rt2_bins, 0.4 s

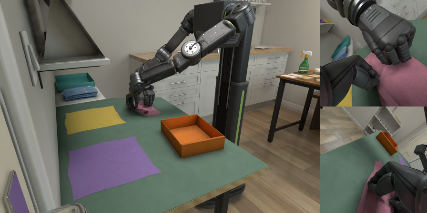R 477 -10 13, 6 2 -100, 0 100 2, 0, tips 12 33 102, 17 38 104, 3 40 105, -11 38 102, -24 40 92. L 567 -11 13, 0 -2 -100, 0 100 -2, 0, tips 13 -30 104, 18 -39 104, 3 -40 104, -11 -38 102, -23 -40 92. Base. Camera 876 1014 435, -38 -85 -37, -91 41 -1

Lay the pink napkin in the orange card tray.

0 128 125 128 128 128 128 255 128 128 128 128 128 128 128 128 128 128 128 128 128 128 128 129 125 128 128 128 128 255 128 127 127 128 128 128 128 129 128 128 128 128 128 128 128 128 128 128
